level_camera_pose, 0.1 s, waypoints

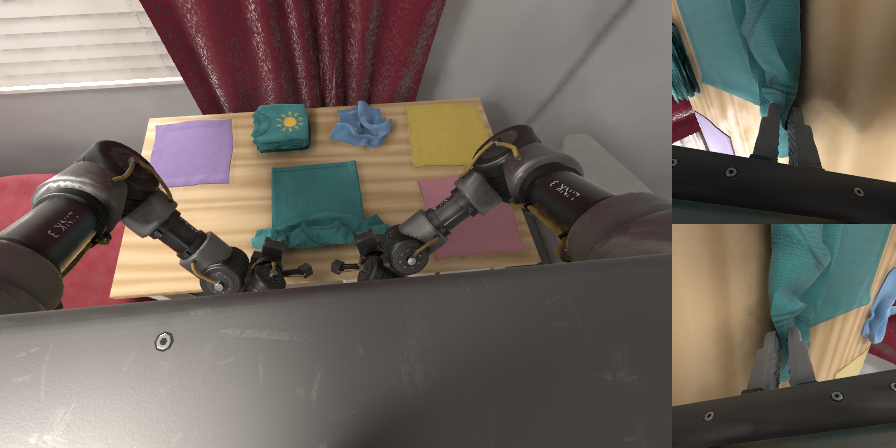R 77 737 283, -6 72 69, -37 -66 66, 10. L -159 737 261, -6 72 69, -25 66 -71, 10. Base. Camera 1617, 0 91 40, 100 0 0
R519684321494572569463434566010 L460684315494572569475566429010 B500500500

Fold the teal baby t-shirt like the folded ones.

R519684321494572569462434565017 L460684315494572569475566429020
